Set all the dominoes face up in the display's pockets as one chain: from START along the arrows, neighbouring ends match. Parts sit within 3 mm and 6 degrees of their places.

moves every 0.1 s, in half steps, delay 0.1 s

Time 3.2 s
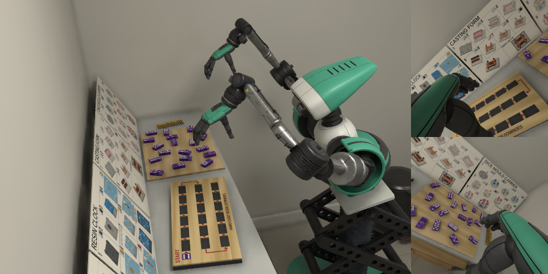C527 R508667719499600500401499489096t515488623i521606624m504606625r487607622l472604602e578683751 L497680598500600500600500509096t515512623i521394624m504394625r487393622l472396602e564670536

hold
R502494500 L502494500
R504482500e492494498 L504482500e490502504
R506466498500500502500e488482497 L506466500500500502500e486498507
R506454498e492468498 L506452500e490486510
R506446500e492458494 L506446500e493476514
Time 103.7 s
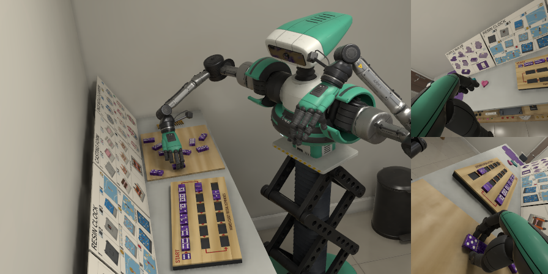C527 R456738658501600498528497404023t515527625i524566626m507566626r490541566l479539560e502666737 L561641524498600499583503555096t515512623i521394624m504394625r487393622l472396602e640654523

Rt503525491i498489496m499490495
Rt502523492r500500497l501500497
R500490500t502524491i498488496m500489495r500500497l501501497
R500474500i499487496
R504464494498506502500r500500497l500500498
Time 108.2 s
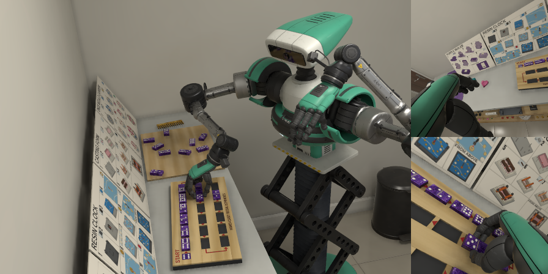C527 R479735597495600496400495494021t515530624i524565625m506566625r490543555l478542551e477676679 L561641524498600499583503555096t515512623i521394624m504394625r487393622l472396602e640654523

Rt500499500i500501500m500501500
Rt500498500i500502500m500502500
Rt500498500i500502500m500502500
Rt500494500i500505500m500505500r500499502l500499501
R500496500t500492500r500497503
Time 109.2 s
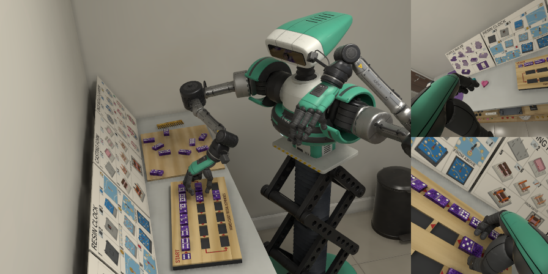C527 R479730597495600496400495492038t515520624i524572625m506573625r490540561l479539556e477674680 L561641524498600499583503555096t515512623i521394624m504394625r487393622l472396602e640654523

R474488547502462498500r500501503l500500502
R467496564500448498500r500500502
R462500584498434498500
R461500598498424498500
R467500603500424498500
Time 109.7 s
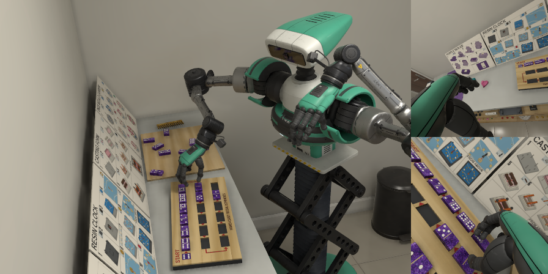C527 R471728612497600496413496451036t515521624i524572625m506573625r490541566l478539559e481669706 L561642524498600499583503555096t515512623i521394624m504394625r487393622l472396602e640654523

R473498599500428498500
R477498595498434500500
R482498591498440500500
R488498590498444500500
R493498594498444500500
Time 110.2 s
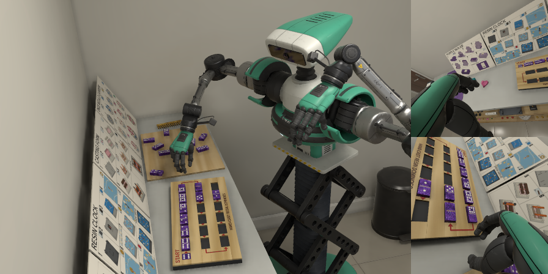C527 R466728637499600496456496410036t515521624i524572625m506573625r490541566l478539559e502665737 L561642524498600499583503555096t515512623i521394624m504394625r487393622l472396602e640654523

R499500598500444500500
R509500605500442498500e554502535
R519500611500440498500e556508533
R528498618500442498500
R536498618500446500500
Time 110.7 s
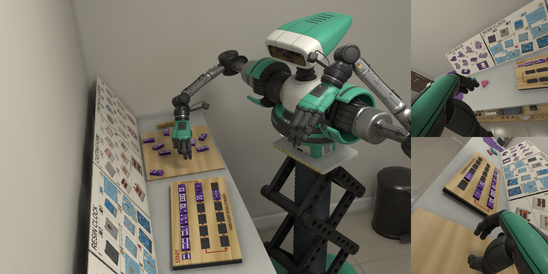C527 R468728664500600496505496400036t515521624i524572625m506573625r490541566l478539559e518665748 L561641524498600499583503555096t515512623i521394624m504394625r487393622l472396602e640655523

R543506610500454498500
R543512594500462498500
R540516576502472498500
R533520558502480498500e532504508
R524520539502486498500
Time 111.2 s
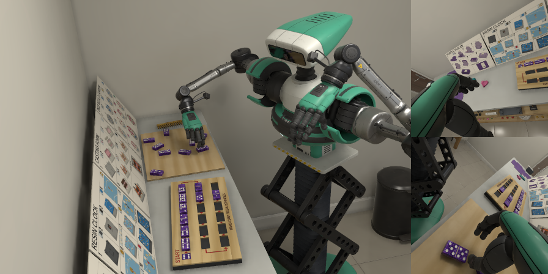C527 R478730688500600497537497407036t515521624i524572625m506573625r490541566l478539559e532665753 L561641524498600499583503555096t515512623i521394624m504394625r487393622l472396602e640654523

R515516523
R507512512502496498500
R504508504
hold
R500500500
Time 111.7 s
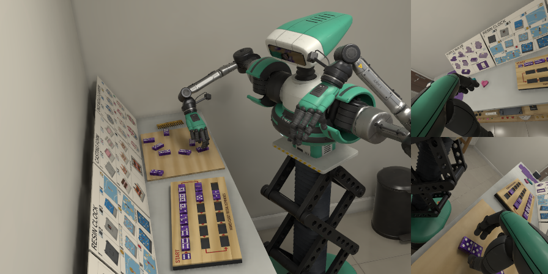C527 R481734692501600497542497409036t515521624i524572625m506573625r490541566l478539559e535665754 L561642524498600499583503555096t515512623i521394624m504394625r487393622l472396602e640654523

hold
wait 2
R500508500
R500514500
R500520500
R500520500
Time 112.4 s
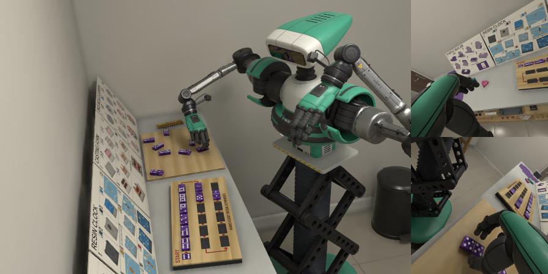C527 R481736692501600497542497409036t515521624i524572625m506573625r490541566l478539559e535665753 L561641524498600499583503555096t515512623i521394624m504394625r487393622l472396602e640654523

R500516500
R500510500
hold
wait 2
Rt500505500i500495500m500495500
hold
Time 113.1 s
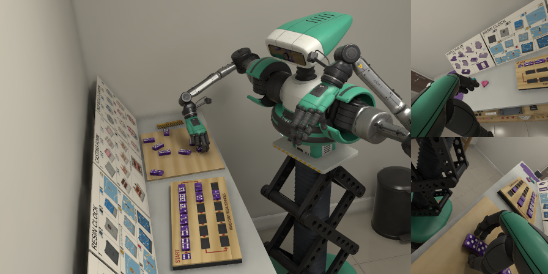C527 R481739692501600498542497409036t515521624i524572625m506573625r490541566l478539559e534665753 L561641524498600499583503555096t515512623i521394624m504394625r487393622l472396602e640654523

Rt500505500i500495500m500495500
Rt500504500i500495500m500495500
Rt500504500i500495500m500495500
Rt500504500
Rt501512497i499495499m500495498r500500499
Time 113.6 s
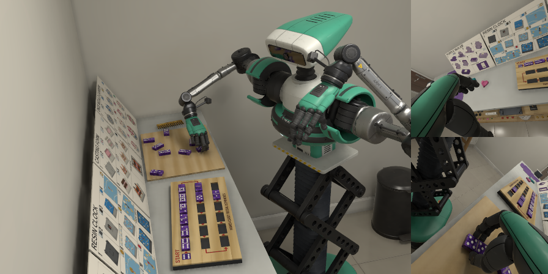C527 R481739692501600497542497409024t515527625i524565626m506566626r490541566l478539559e534665753 L561641524498600499583503555096t515512623i521394624m504394625r487393622l472396602e640654523

Rt502524492i498490496m499490495r500500497l501500497
R500490500t502526491i498489496m499489495
R500474500t502523492i499488496r500500497
R500464490500498500500t502521493r499500497l500500498
R501464474500492500500l500500498
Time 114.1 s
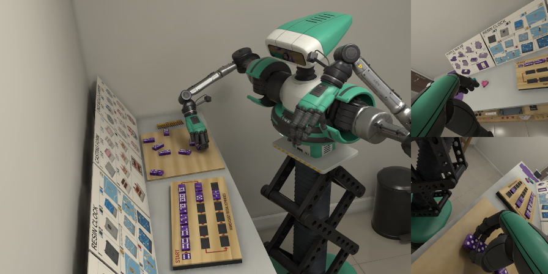C527 R481736692501600497542497409020t515529624i524565625m506565625r491541562l479539556e534665753 L561641524498600499583503555096t515512623i521394624m504394625r487393622l472396602e640654523

R500468450500484500500t501520493i498489497m500490496r500500497l500501498
R500470428500478500500t501519494i498490497r500501497l501501498
R499478404500470500500m500491497l500501498
R500488384498464500500t502518495r500501497l500501498
R500496374498460500500i499491498l500501498
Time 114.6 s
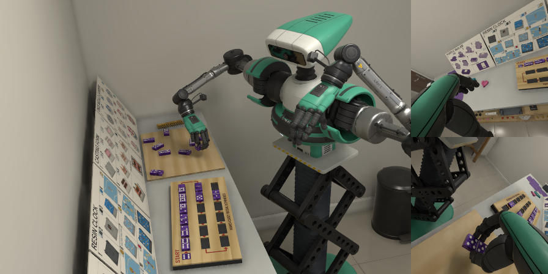C527 R481729675501600498558497419020t515529624i524564625m507565625r490541558l479541553e524665750 L561641524498600499583503555096t515512623i521394624m504394625r487393622l472396602e640654523

R500500372498458500500t502517495r500501498
R500500370496458502500m499492497l500501499
R500500370496460502500t501516495r499501499
R500498372496460502500t501515496i499492498e406496383
R500498372494460502500m500493498e418494374
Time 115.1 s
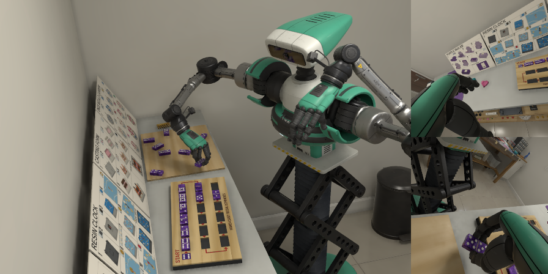C527 R481728641502600496584496445021t515528624i524564626m506565625r490542556l478542551e494665729 L561641524498600499583503555096t515512623i521394624m504394625r487393622l472396602e640654523

R498498370494458502500t501514496i499493498r500501500e432496367
R498502370494458500500e447506357
R498500370492458500500t501513497e463508352
R498498370492460500500m499494498e481510349
R500502378492462500500t501512497i499494498e497512352
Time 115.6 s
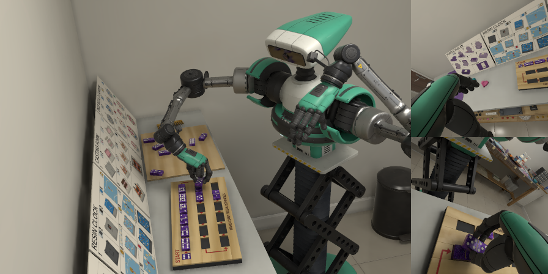C527 R480728607505600492598493480021t515528625i524564626m507565626r490543556l478542551e477666693 L561641524498600499583503555096t515512623i521394624m504394625r487393622l472396602e640655523

R501506392494466500500
R500512414494472502500t501512497
R497516434496480502500
R496516456496486500500t501513496
R499516474498492500500t501514496
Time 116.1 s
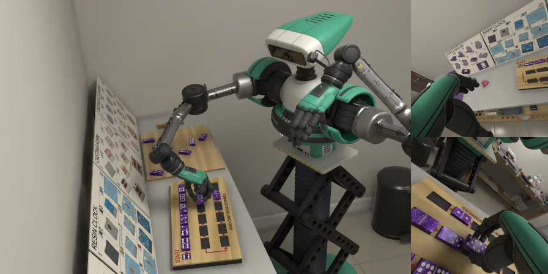C527 R480731584509599490600492505021t515528625i524564625m506564626r490543556l478542551e480670660 L561642524498600499583503555096t515512623i521394624m504394625r487393622l472396602e640654523

R501510488498496502500
R500506496t501515496i499493498m500493497
R498504500i499492498
hold
hold
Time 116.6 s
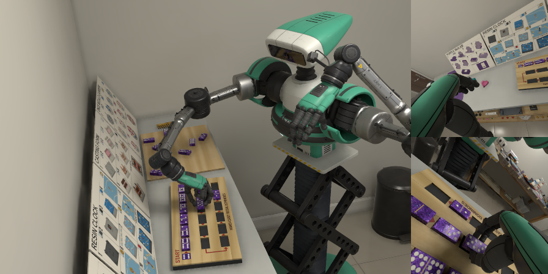C527 R480733581509599489599492508021t515528624i524564625m506564625r490543556l478542551e482672655 L561641524498600499583503555096t515512623i521394624m504394625r487393622l472396602e640654523

hold
R502502502500498498500
R502504502
R502506502
R500508500
R500506502
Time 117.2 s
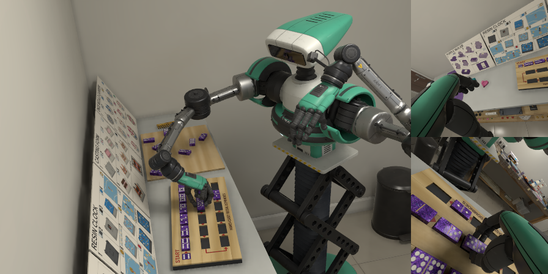C527 R481734581510599489599491509021t515528624i524564626m506564625r490543556l478542551e482672654 L561642524498600499583503555096t515512623i521394624m504394625r487393622l472396602e640654523

hold
R500500500506500502500
R500502498512500507500
R502502496514500509500
R502502496514500509500
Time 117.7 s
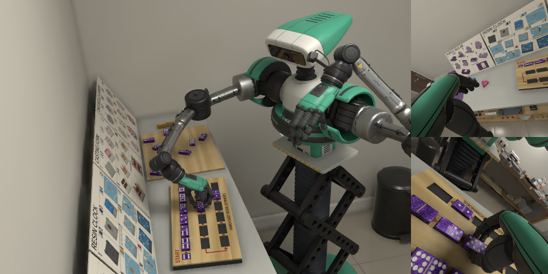C527 R481735582508599493599493509021t515528624i524564626m506565625r490543556l478542551e483672652 L561641524498600499583503555096t515512623i521394624m504394625r487393622l472396602e640654523

R502502496510500504500
hold
hold
hold
Rt501508498i499496499m500496499
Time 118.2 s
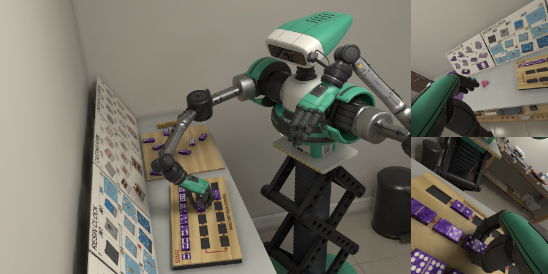C527 R481736581504600500600496508021t515528624i524564626m506564625r490543556l478542551e485672649 L561641524498600499583503555096t515512623i521394624m504394625r487393622l472396602e640654523

R500500500t501500500i500500501m500499500
Rt500499500i500501500m500501500
Rt500498500i500501500m500502500
Rt500498500i500502499m500502499
Rt500497500i500503500m500503500
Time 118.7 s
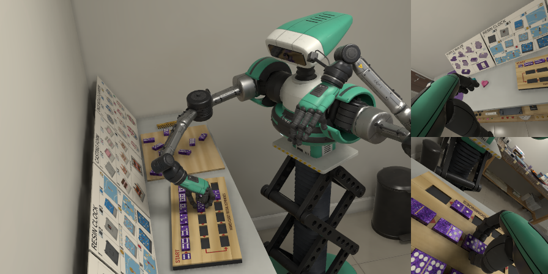C527 R481735581504600500600496508025t516527624i524566626m507567626r490543556l478542551e485672649 L561642524498600499583503555096t515512623i521394624m504394625r487393622l472396602e640654523

R500496500t499493500i500506500m500506500r500498503l501498502
R500490500t499492500i500505500r500497504l500499503e498488500
R500478500t500495500r500498507l501498506
R498466504t500499500l500499504
R495466516500502500500t500502500r500499503
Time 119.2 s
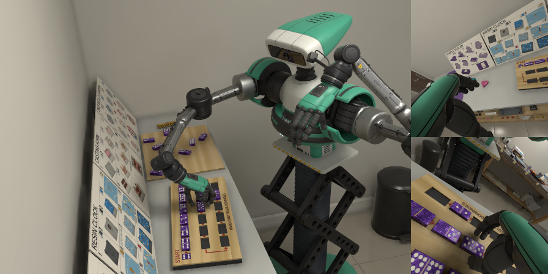C527 R481733581504600500600496508038t515519624i524572626m507573626r490540561l478540555e484670649 L561642524498600499583503555096t515512623i521394624m504394625r487393622l472396602e640654523

R486474533500506500500r500500502l500500502
R477488555500510500500r500500502
R468496577500514500500r500500502e472488585
R461500596500518498500r500500502l500500501e475488603
R457498610500522498500e480490615
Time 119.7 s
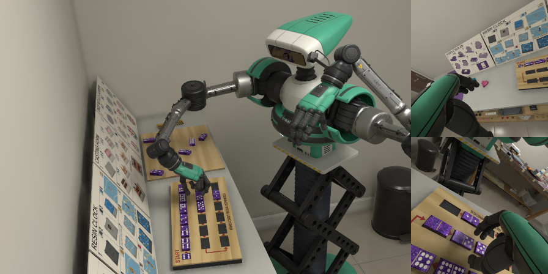C527 R475728594504600499600496500036t515521624i524572626m507573626r490540565l478540558e479667662 L561642524498600499583503555096t515512623i521394624m504394625r487393622l472396602e640654523

R454500616500522498500e490494618
R452502616502522500500e499496608
R452500616502522500500l501499501e509496607
R452498616502524500500e515496601
R452498616500522498500e520498591
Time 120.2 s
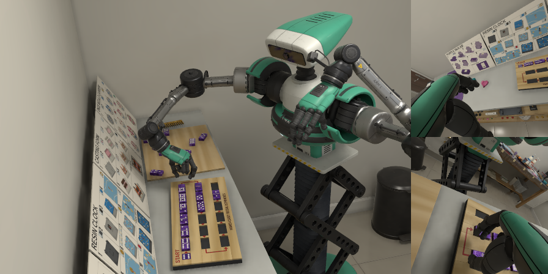C527 R463728624503600499598497480036t515521624i524572626m507573626r490540566l478539559e477665691 L561641524498600499583503555096t515512623i521394624m504394625r487393622l472396602e640654523

R452500614500522498500e522498579
R454502614502522500500
R452500614502522500500
R452498616502522500500
R452500616502522500500
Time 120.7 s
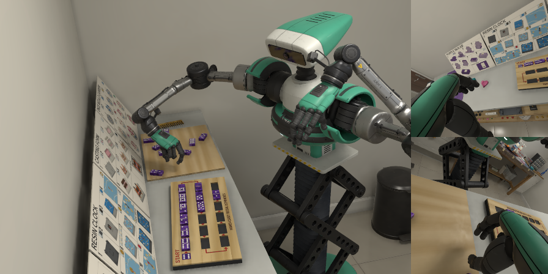C527 R451728653503600498592496461036t515521624i524572626m507573626r490540566l479539560e483665713 L561642524498600499583503555096t515512623i521394624m504394625r487393622l472396602e640654523

R452500614502522500500
R452500614502522500500
R452500614500522502500e517498527
R452500614500522502500e511496517
R457506602502520500500e502498502
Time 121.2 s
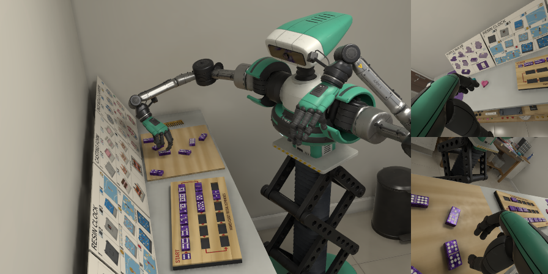C527 R439728683503600497582496444036t515521624i524572626m507573626r490540566l479539560e489665723 L561642524498600499583503555096t515512623i521394624m504394625r487393622l472396602e640654523

R464512586502516500500
R471516567502512500500
R478518549502510502500
R487516529502506502500
R493514516
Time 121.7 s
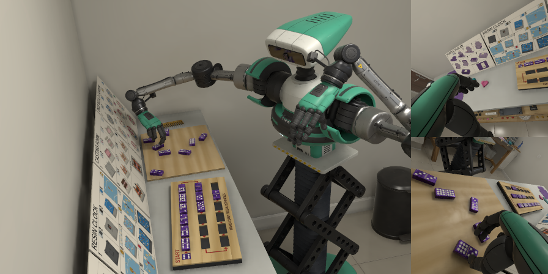C527 R431732702502600497574496433036t515521624i524572626m507573626r490540566l479539560e488667722 L561642524498600499583503555096t515512623i521394624m504394625r487393622l472396602e640654523

R498508506
R498506502
hold
R500500500
hold
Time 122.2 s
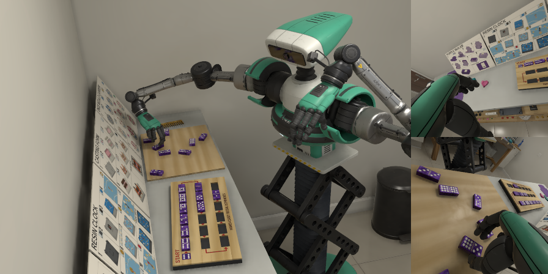C527 R431734703502600498574497433036t515521624i524572626m507573626r490540566l479539560e488668721 L561641524498600499583503555096t515512623i521394624m504394625r487393622l472396602e640654523

R500498500500502500500
R500500500
hold
hold
R502506500
R504514498
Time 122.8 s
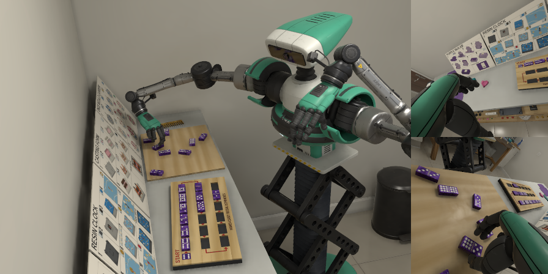C527 R431734703502600498574497433036t515521624i524572626m507573626r490540566l479539560e488668721 L561641524498600499583503555096t515512623i521394624m504394625r487393622l472396602e640654523

R502522498
R500522500
R500516500
R500510500
hold
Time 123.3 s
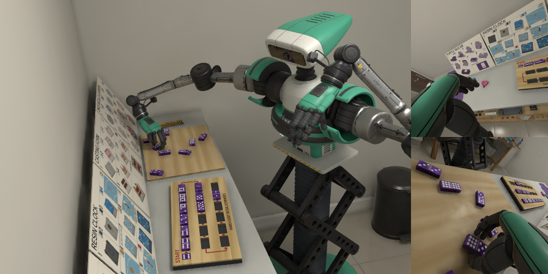C527 R431739703502600498574497433036t515521624i524572626m507573626r490540566l479539560e487669720 L561641524498600499583503555096t515512623i521394624m504394625r487393622l472396602e640654523

hold
hold
Rt500505500i500494500m500494500
hold
Ri500494500m500494500
Rt500504500i500494500m500494500
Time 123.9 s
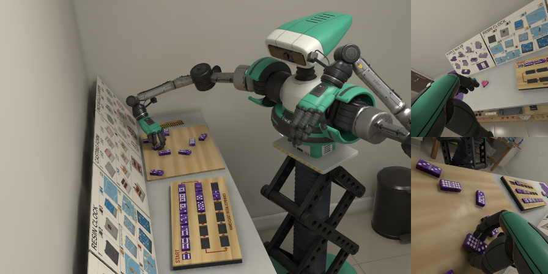C527 R431739703502600498574497433027t515525624i524567626m507568626r490540566l479539560e487669720 L561641524498600499583503555096t515512623i521394624m504394625r487393622l472396602e640654523

Rt500504500
Rt500501500i500498500m500499500
Rt501513497i499494498m499494497r500500498l500500499
Rt502523492i498489496m499490495r500500497l500500497
R500490500t502523492m499489495l501500497
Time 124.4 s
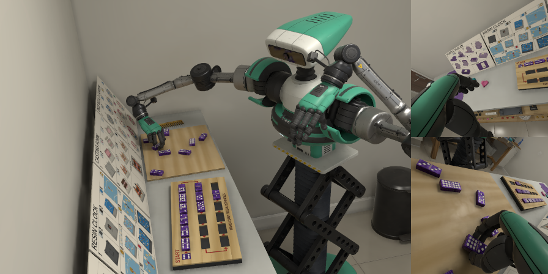C527 R431739703502600498574497433022t515527624i524564626m506564625r490540565l479539559e487669720 L561641524498600499583503555096t515512623i521394624m504394625r487393622l472396602e640654523

R502474500t502522493i498489496r500500497
R502464490500504500500t502520494r500500497l501501497
R507464476500512500500t502519494i499489497m500490496
R510468454500524500500i499490497r500500497
R515472433500536498500t501518495m500491497r500500497l500500498
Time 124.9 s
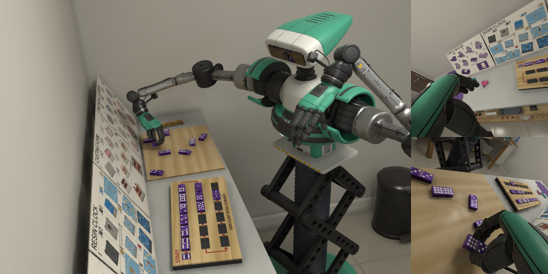C527 R432732700502600498570497429020t515528624i524564625m506564625r490540561l479540555e489667723 L561641524498600499583503555096t515512623i521394624m504394625r487393622l472396602e640654523

R520478409500546500500t501517495l500500498
R525486389498556500500i499491497m499492497r500501497l500500498
R528492379498562500500t501516496l500501498
R530498377498564502500t502515496i499492498
R530500375498564502500r500501499l500501499
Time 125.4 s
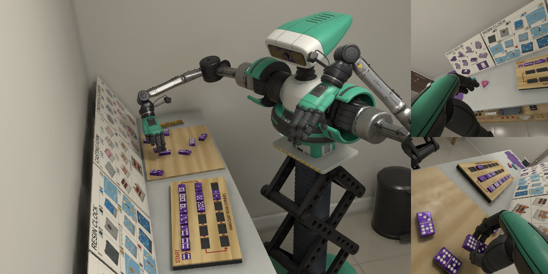C527 R437728674501600498532498405021t515528624i524563625m506564625r490541557l479540552e497665732 L561641524498600499583503555096t515512623i521394624m504394625r487393622l472396602e640654523

R528500375496566504500l500501499
R528500379498564504500t501515496m500493498r499502499
R528500383498560504500
R528500385498558504500e473492477
R525500389498556504500t501513497i499493498
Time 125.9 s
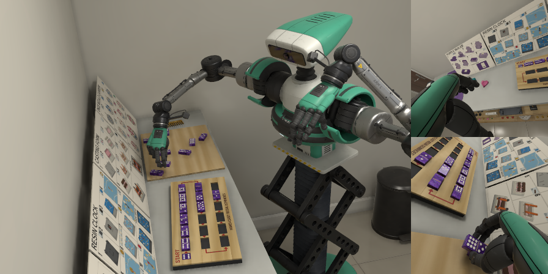C527 R444728644498600498477498403021t515527624i524563626m506564626r490543556l478542551e498665734 L561641524498600499583503555096t515512623i521394624m504394625r487393622l472396602e640654523

R523498393498554506500m500494498
R525502391500556506500t501512497i499494498e447504431
R526500385502558506500e438510407
R526500377502562508500
R526498373502564508500
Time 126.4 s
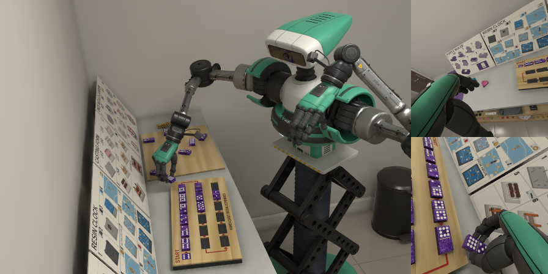C527 R450728616494600500433496426021t515527624i524563625m507564626r490543556l478542551e486665719 L561641524498600499583503555096t515512623i521394624m504394625r487393622l472396602e640655523

R526498373504564508500
R524500375506564508500
R524500385506560508500e493510321
R521498397504552508500e512506338
R516496419504540506500
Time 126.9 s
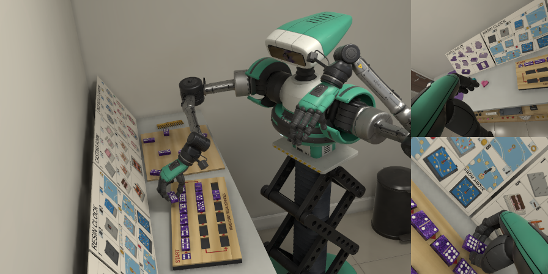C527 R456728585491599507405494471021t515527624i524563625m507564626r490543556l478542551e477668678 L561642524498600499583503555096t515512623i521394624m504394625r487393622l472396602e640654523

R515498441502530504500
R510500464502520502500
R505500480502512502500
R502500490t502513497
hold
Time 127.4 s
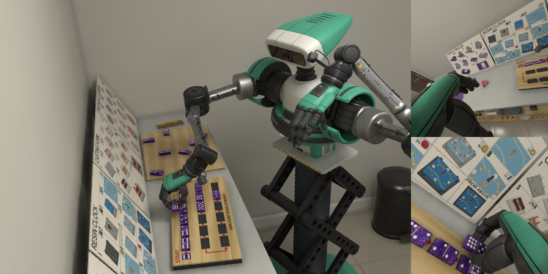C527 R459728574491599511401492491021t515527624i524563625m507564626r490543556l478542551e481670656 L561642524498600499583503555096t515512623i521394624m504394625r487393622l472396602e640654523

hold
hold
B499501500
B494507500
B487516500
B481524500
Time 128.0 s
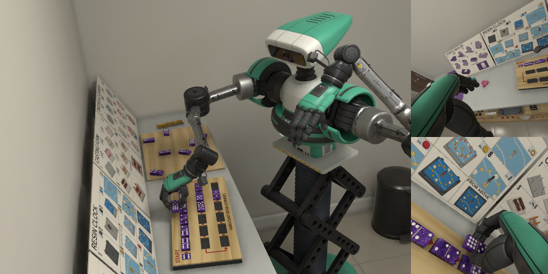C527 R459729573491599511401492491021t515527624i524563625m507564626r490543556l478542551e483670654 L562641524498600499583502555096t515512623i521394624m504394625r487393622l472396602e641654522

B477529500
B474531500
B476529500
B480524500
B487516500
